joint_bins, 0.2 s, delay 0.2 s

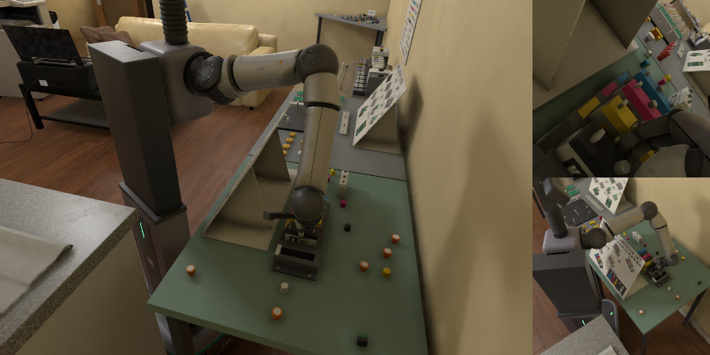R joints 139 62 -82 99 -113 75 0, 78 -481 877, 1 0 -100, 84 54 1, 18, tips 13 24 105, 20 55 105, 5 54 105, -8 36 47. Torso joints 827. Base. Camera -425 -857 1465, 58 60 -56, 73 -69 2

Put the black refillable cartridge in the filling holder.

129 110 127 136 119 133 129 98 128 123 128 128 132 128 128 133 128 128 127 130 129 128 128 128
